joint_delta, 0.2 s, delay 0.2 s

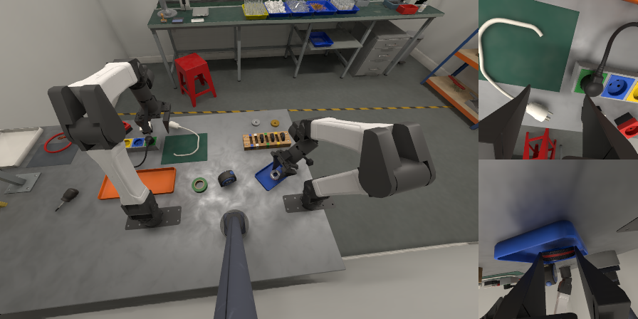R joints 8 -17 146 62 47 -103, 184 -197 24, -23 66 -72, -95 -30 3, 45. L joints 2 24 80 76 91 1, 398 293 101, 1 2 -100, 0 100 2, 75. Camera -93 -7 630, 51 -5 -86, -10 -99 0

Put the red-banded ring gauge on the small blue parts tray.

R493513511477489488489
